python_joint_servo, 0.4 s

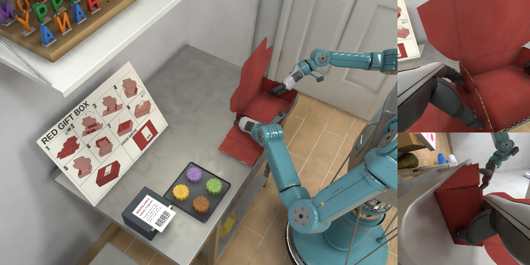R joints 23 34 -32 97 70 -41 -87, 521 -141 29, 64 14 -75, -1 99 17, 9, tips 14 34 124, 21 59 125, 4 58 125. L joints 28 32 -41 105 33 -53 60, 494 88 40, -3 -58 -82, -100 -5 7, 90, tips 14 6 125, 21 -99 125, 4 -99 125. Torso joints 319. Base. Camera 205 906 1116, 33 -50 -80, -83 -55 0
right.servo_j([0.401, 0.590, -0.550, 1.690, 1.230, -0.709, -1.512])
right.gripper.move(0.009)
right.move_thumb(0.014, 0.034, 0.124)
right.move_index(0.021, 0.059, 0.125)
right.move_middle(0.004, 0.058, 0.125)
left.servo_j([0.483, 0.555, -0.710, 1.830, 0.568, -0.927, 1.050])
left.gripper.move(0.090)
left.move_thumb(0.014, 0.006, 0.125)
left.move_index(0.021, -0.099, 0.125)
left.move_middle(0.004, -0.099, 0.125)
torso.move(0.319)
base.move(0.000, 0.000, 0.000)

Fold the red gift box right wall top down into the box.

right.servo_j([0.401, 0.590, -0.551, 1.690, 1.231, -0.708, -1.513])
right.move_thumb(0.014, 0.036, 0.124)
right.move_index(0.021, 0.060, 0.125)
left.servo_j([0.508, 0.425, -0.748, 1.793, 0.456, -0.979, 1.094])
left.move_thumb(0.015, 0.005, 0.124)
left.move_index(0.021, -0.100, 0.125)
left.move_middle(0.004, -0.100, 0.125)
